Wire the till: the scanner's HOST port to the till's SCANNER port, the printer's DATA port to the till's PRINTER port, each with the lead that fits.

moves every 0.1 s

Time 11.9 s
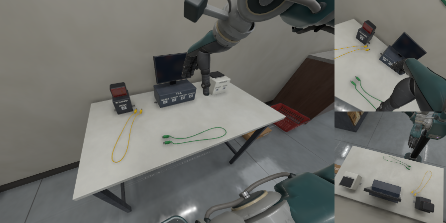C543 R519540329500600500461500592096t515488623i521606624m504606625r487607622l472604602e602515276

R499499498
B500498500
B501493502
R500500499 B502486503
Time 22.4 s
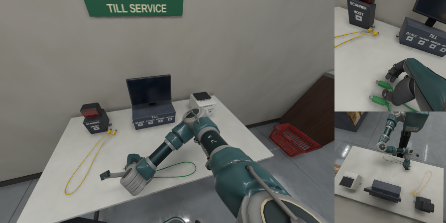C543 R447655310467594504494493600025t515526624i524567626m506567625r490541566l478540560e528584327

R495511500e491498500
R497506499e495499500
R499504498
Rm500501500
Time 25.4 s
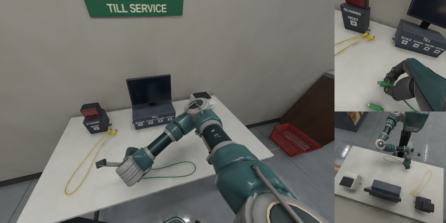C543 R449643313468595499502502600005t515537625i525555626m507558625r490542557l478542551e531575330

R514495518486513500500t503515495i498491497m499494498r500501499
R512495515486513500500i498491497
R510496514486513501500r500501499
R510496514486513502500
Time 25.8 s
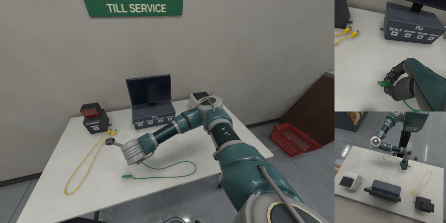C543 R453641319466593488518519597005t515537625i525555626m506558625r490543556l478542551e540573330

R510497513486513502500
R510497513486513503500
R510498512486513504500
R510498512486513504500
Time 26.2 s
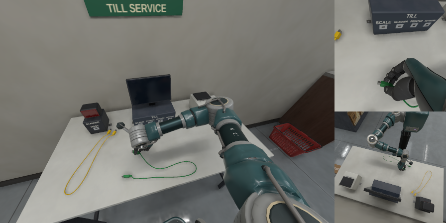C543 R457640325458587475535541584005t515537625i525555626m506558625r490543556l478542550e549573329

R510498512486513504500
R509498512487513505500
R509499511487513506500
R510499510488513507500
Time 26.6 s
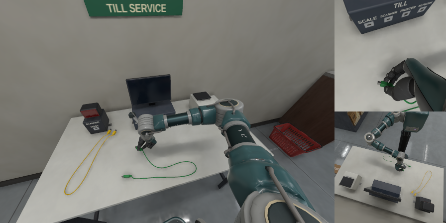C543 R460639329449580468545557569005t515537625i525555626m506558625r490543556l478542550e556574327

R510499511488513507500
R510500511488513508500
R509500511488513508500
R509501510489513509500
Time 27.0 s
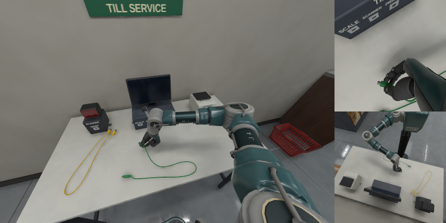C543 R464639334434567466549572549005t515537625i525555626m506558625r490543556l478542550e564576324

R509500510489513509500
R510501510489513510500
R509501511490513510500
R509502510491513511500
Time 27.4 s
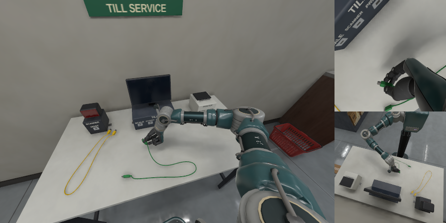C543 R467638340419550471545586525005t515537625i525555626m506558625r490543556l478542550e572578320

R509502510491513511500
R510503511491513511500
R509503512491513512500
R508504512492513512500
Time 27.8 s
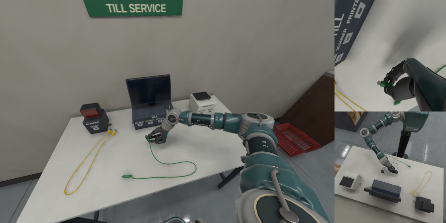C543 R471639345408533481533594506005t515537625i525555626m506558625r490543556l478542550e578581315

R508506513493514512500
R508508513494514513500
R508511514494513513500
R505515513495512512500
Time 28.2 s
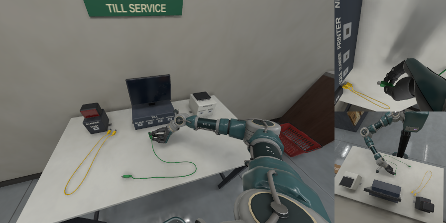C543 R474641352401515497515598491005t515537625i525555626m506558625r490543556l478542550e583585311

R502517512496511511500t504515495i497490496m500493497
R500511507498507507500
R500504502
Rm499494497
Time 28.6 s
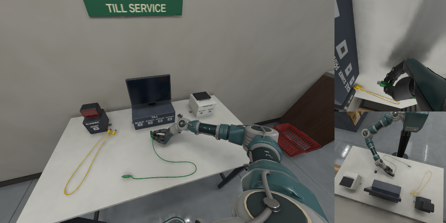C543 R474646356400504507503599487005t515536625i524555626m507558625r490543556l478542550e583590308

hold
R499499499
R498500504e496498504
R497501511501500499500
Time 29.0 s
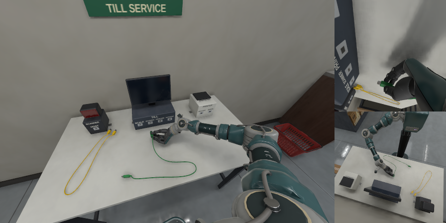C543 R474646357400505507504599486005t515536625i524555626m506558625r490543556l478542550e582590309

R495502520503500497500
R494503525504500496500
R494503525504500497500
R495502522503500497500
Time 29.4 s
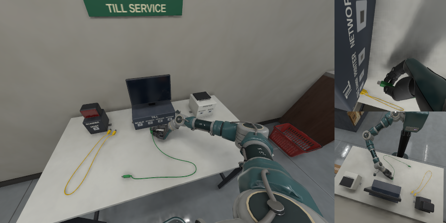C543 R472648366401508507507599491005t515536625i524555626m506558625r490543556l478542550e576590312

R496501519502500498500
R496501516502500498500
R496501511
R497499508
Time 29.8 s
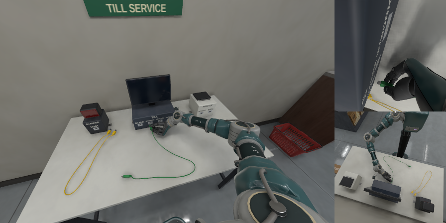C543 R471648373401510507510599493005t515536625i524555626m506558625r490543556l478542550e571591315

hold
hold
R500499499
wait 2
R499500500
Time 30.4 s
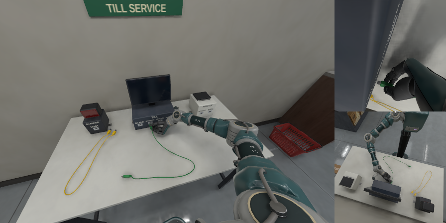C543 R471648375401510507510599493005t515536625i524555626m506558625r490543556l478542550e570591315

R499501501
R498500502
R498500502
R498499503500500502500t502515495
